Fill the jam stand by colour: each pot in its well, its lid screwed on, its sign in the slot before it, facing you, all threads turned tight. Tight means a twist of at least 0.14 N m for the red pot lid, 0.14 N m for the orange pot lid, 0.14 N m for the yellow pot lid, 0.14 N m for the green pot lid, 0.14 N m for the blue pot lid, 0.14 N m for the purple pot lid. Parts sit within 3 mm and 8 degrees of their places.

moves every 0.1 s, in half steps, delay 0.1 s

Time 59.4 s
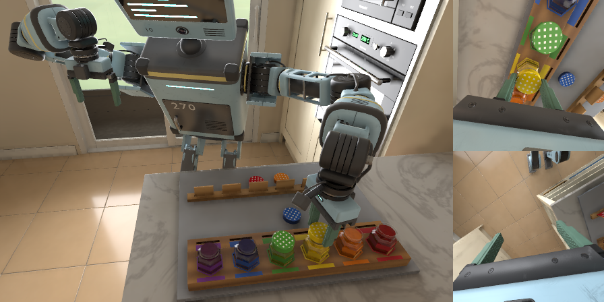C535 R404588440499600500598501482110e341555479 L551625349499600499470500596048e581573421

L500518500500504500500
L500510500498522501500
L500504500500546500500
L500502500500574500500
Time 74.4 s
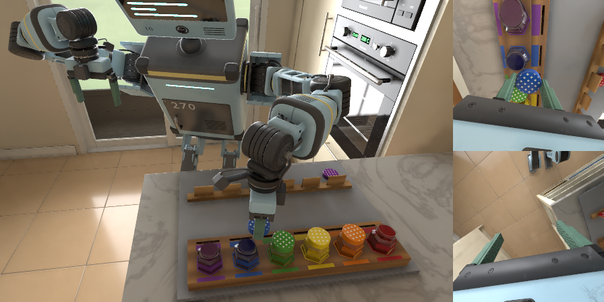C535 R404588440499600500598501482110e341554479 L514621349499600500494500600048e560570412

L471510468498452501500
L488512484498474501500
L499508494
hold
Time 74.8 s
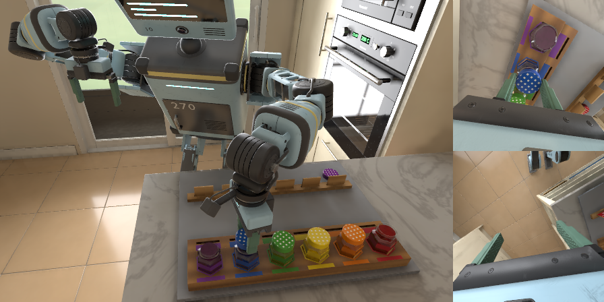C535 R404588440499600500598501482110e341554479 L510622344499600499470500595048e553571410

hold
L500502500
L500510500
L500520500
L500522500
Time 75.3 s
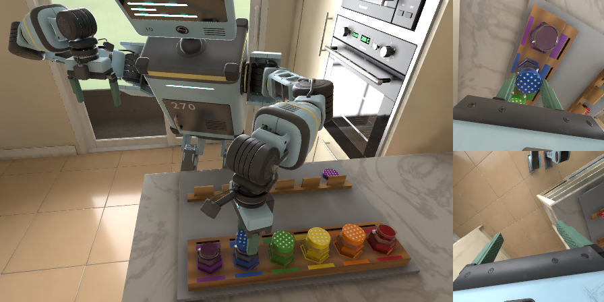C535 R404588440499600500598501482110e341554479 L510624344499600499471500596048e553573409

L500518500500504500500
L500510500500522500500
L500504500500546500500
L500504500500572500500e501502502
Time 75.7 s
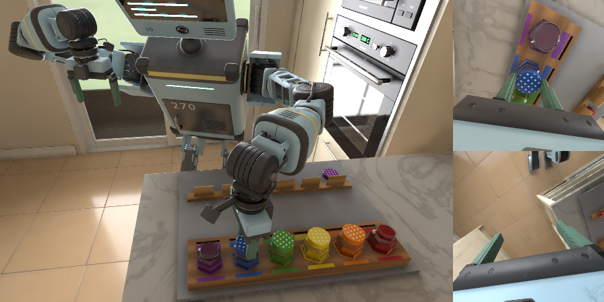C535 R404588440499600500598501482110e341554479 L510627344499600499482500598048e554574409

L500504500500594500500
L500504500500604500500
L500504500500606500500e502502499
L500504500500606500500
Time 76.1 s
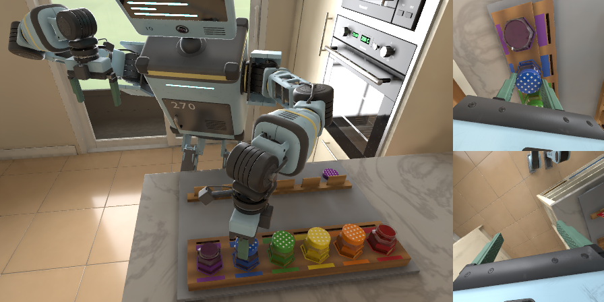C535 R404588440499600500598501482110e341554479 L510627344499600500549501587048e554575409

L500504500500606500500
L499504498500608500500
L500504500500606500500e503502501
L500504500500606500500
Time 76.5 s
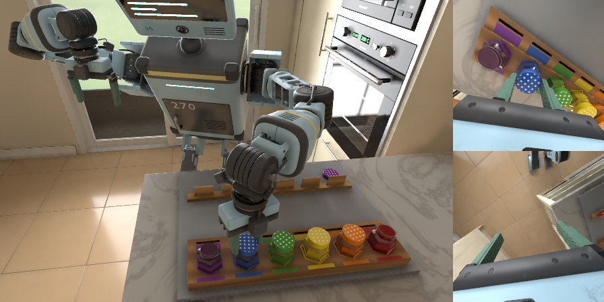C535 R404588440499600500598501482110e341554479 L510627344499600500597501526048e554576409

L500504500500606500500
L498504501500606500500
L498504501500606500500e499498498
L498504501500606500500
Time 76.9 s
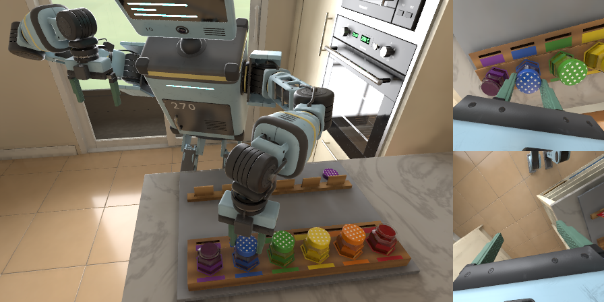C535 R404588440499600500598501482110e341554479 L510627344499600499586500449048e554576409

L498504501500606500500
L500502500502606499500
L500502500502604499500
L498502501500586500500e499498498
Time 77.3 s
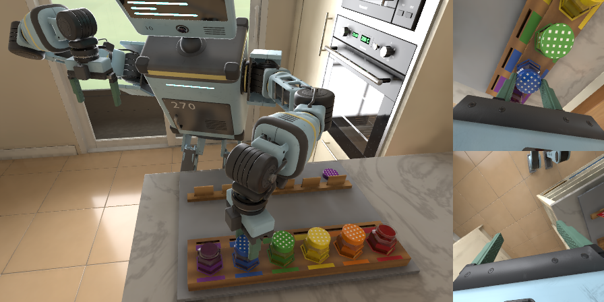C535 R404588440499600500598501482110e341554479 L510628344500600499525500403048e554578409

L498502501500562500500
L498502501500538500500
L500502500500518500500
hold
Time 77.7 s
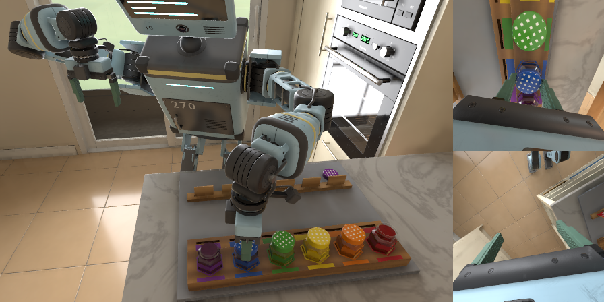C535 R404588440499600500598501482110e341554479 L510628344499600499489499401048e554577409

hold
L500500500500506500513
hold
L500500500
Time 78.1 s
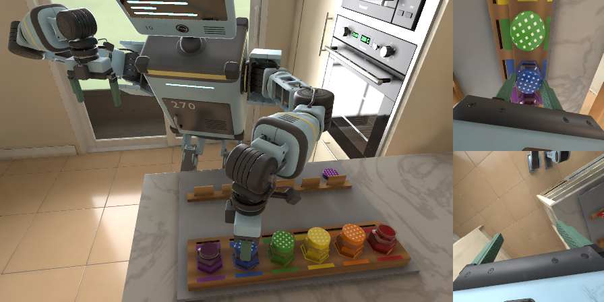C535 R404588440499600500598501482110e341554479 L510628344499600500487499401061e554577409

hold
L501496502
L501480502
L500462504500496500500
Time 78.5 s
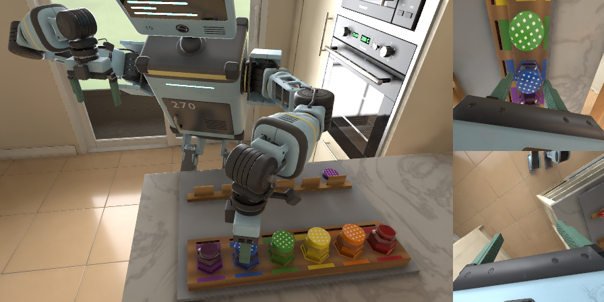C535 R404588440499600500598501482110e341554479 L510627345499600500486499401061e554577409

L504450528500482500500
L509452557500464500500
L516478581500448500500e574482529
L518510596500438500503e583492536
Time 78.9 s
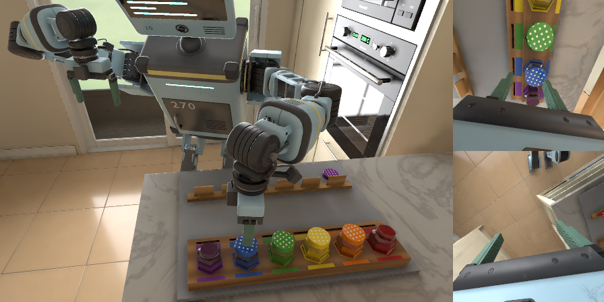C535 R404588440499600500598501482110e341554479 L511617353499600499505499400061e564572413

L519526606501434502500
L518528612501430502500
L519530614503428501500
L519530614503428501500e561508543
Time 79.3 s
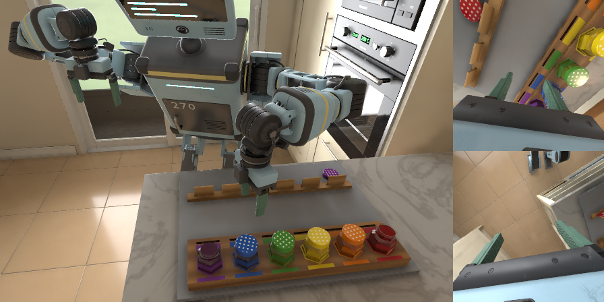C535 R404588440499600500598501482110e341554479 L516622376500600498553499415064e582574422

L519530614503428501500e558506545
L517528615501428502500e553510546
L517528610501430502503e548510544
L517530603503434501500
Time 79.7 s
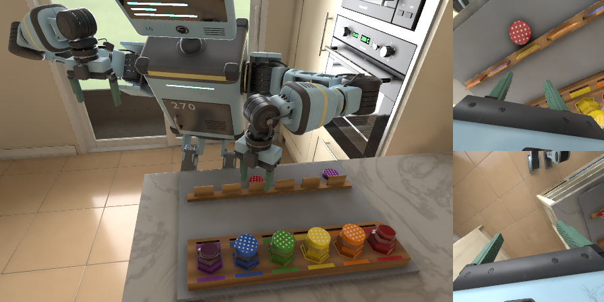C535 R404588440499600500598501482110e341554479 L520628400500600498589500454064e593576432

L513526580503448501500
L508524555503466501500
L504514528503482501500
L500506509
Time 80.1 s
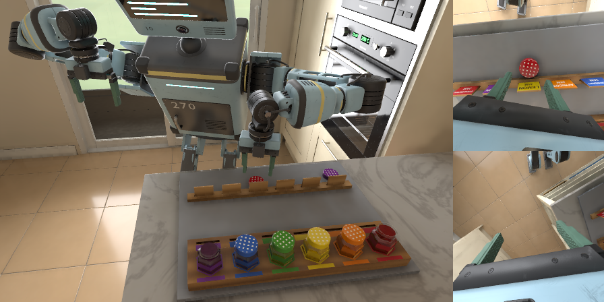C535 R404588440499600500598501482110e341554479 L523634415499600499599500486067e598578436

L498502501500500500500
hold
hold
L500516500
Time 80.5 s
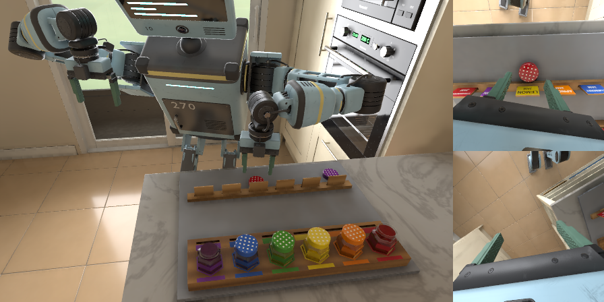C535 R404588440499600500598501482110e341554479 L523634416499600499599500487067e598578436

L499536498
L500548500
L502550499
L502536499
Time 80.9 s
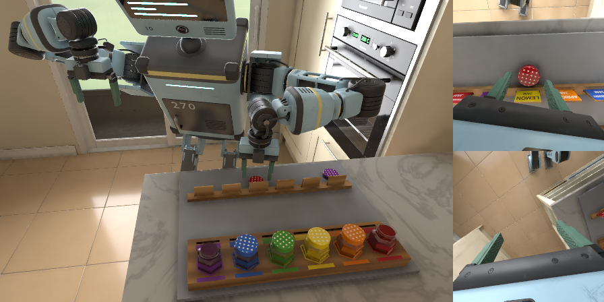C535 R404588440499600500598501482110e341554479 L522642416499600500599500487067e598582436

L500518500500500500471
L499506498
L500502500
hold
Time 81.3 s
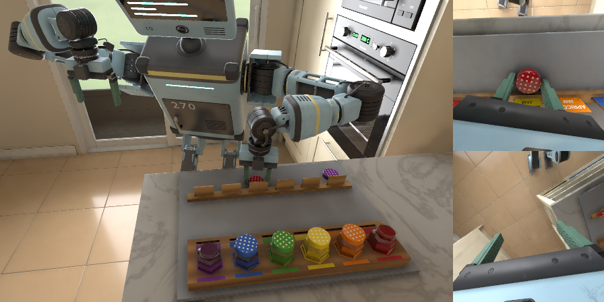C535 R404588440499600500598501482110e341554479 L523646415500600500599500487048e598583435

hold
L500482500e500484500
L502458499500498500500
L514430488500488500500
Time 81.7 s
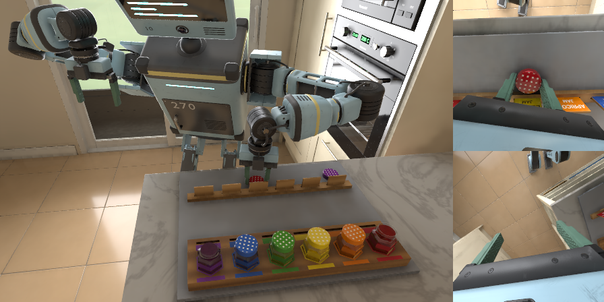C535 R404588440499600500598501482110e341554479 L523643415500600500599500487048e598580436

L533414472500472500500
L558430449500450500500
L581462428500432500500
L596480418500424500500
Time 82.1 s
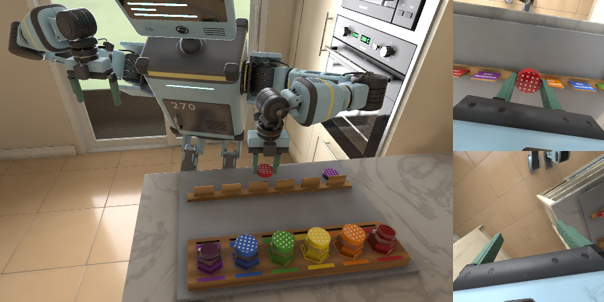C535 R404588440499600500598501482110e341554479 L532628407499600499599501515048e603578443

L598484417500422500500e514500524
L596484418499420498500
L596484418499420498500
L597484415499420498500
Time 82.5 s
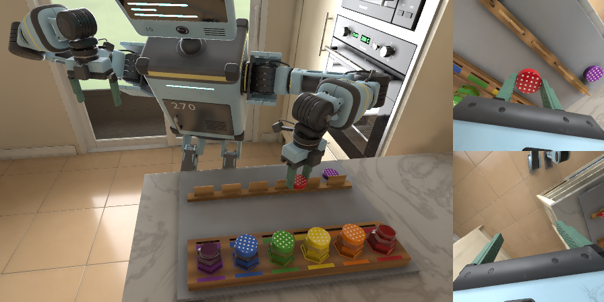C535 R404588440499600500598501482110e341554479 L553624389499600500573501568048e605579446

L597484415499420498500
L597486415499420498500e482490473
L597488415499420498500e476486465
L593492417499424498500e468484460
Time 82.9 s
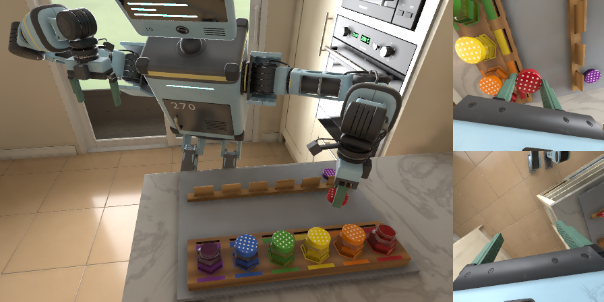C535 R404588440499600500598501482110e341554479 L574620370499600500522501598048e601577441

L587500423499428498500
L569508440499444498500
L543518462498464497500
L520520482498484497500
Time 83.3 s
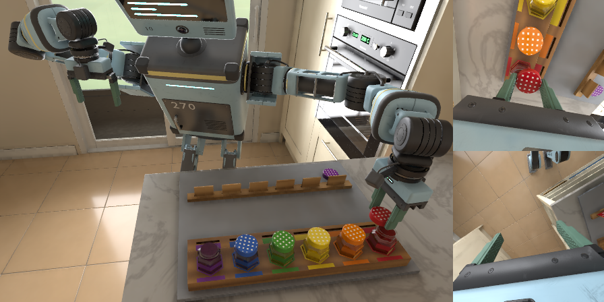C535 R404588440499600500598501482110e341554479 L590620356498600500475500597048e595576433

L505510493
L501502497500500500500
hold
hold
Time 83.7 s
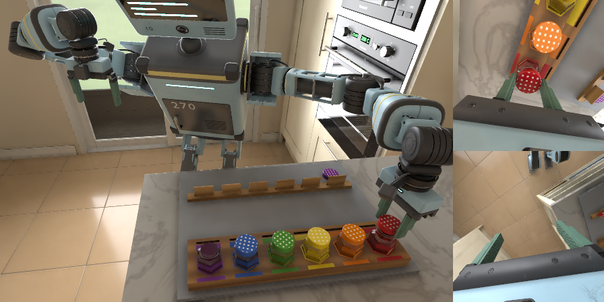C535 R404588440499600500598501482110e341554479 L592622354499600499471501596048e594576432

L500512500
L500522500
L500522500
L500516500500504500500
